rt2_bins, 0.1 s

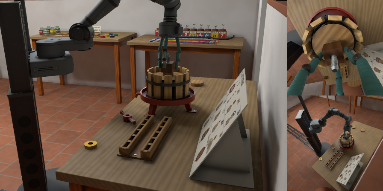R 567 -269 227, -15 -20 -97, 98 -14 -12, 77. Base. Camera 12 -1556 556, 30 90 -32, 95 -33 -2

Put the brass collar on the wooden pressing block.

0 128 128 133 128 128 128 102 128 128 128
